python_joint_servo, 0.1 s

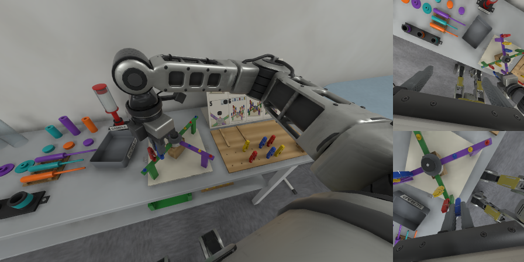R joints 86 21 -79 109 90 -101 -30, 366 -30 181, 0 0 -100, -88 -47 0, 11. L joints 142 37 -117 79 -52 105 -142, 437 230 424, 0 0 -100, 0 -100 0, 110. Torso joints 380. Base. Head -24 45. Camera 114 -33 476, 65 -29 -71, -41 -91 0
right.servo_j([1.499, 0.368, -1.374, 1.904, 1.565, -1.758, -0.531])
right.gripper.move(0.011)
left.servo_j([2.480, 0.638, -2.036, 1.378, -0.908, 1.838, -2.483])
left.gripper.move(0.110)
torso.move(0.380)
base.move(0.000, 0.000, 0.000)
head.move(-0.419, 0.784)

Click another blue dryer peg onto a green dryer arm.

right.servo_j([1.506, 0.218, -1.387, 1.779, 1.545, -1.751, -0.590])
right.gripper.move(0.000)
